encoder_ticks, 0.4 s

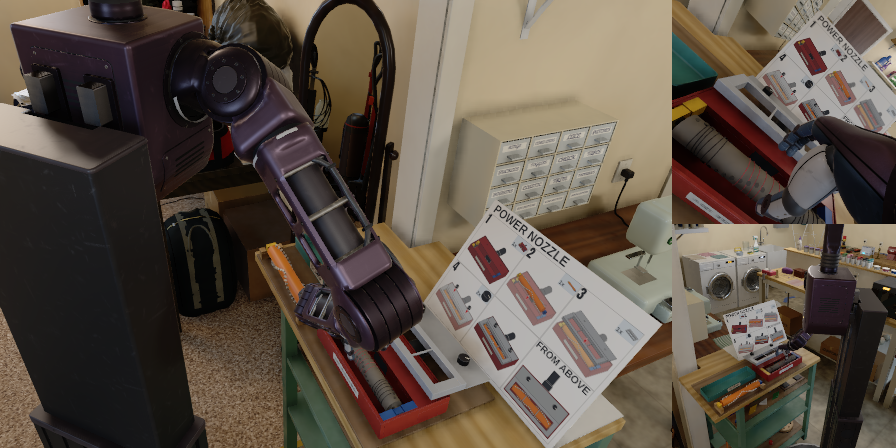R joints -32 49 -34 108 -34 -64 116, 212 -321 91, 9 -8 -99, 73 -67 12, 57, tips 13 4 105, 20 72 106, 6 74 105, -8 34 55, -18 33 50. Torso joints 934. Base. Camera -481 -496 854, 78 29 -56, 37 -93 4
1680,2606,1664,3281,1665,1318,3362,57,13,4,105,20,72,106,6,74,105,-8,34,55,-18,33,50,934,0,0,2048

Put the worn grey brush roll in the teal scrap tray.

1693,2584,1659,3239,1651,1340,3369,37,13,18,104,20,62,105,5,62,105,-8,34,55,-18,33,50,934,0,0,2048
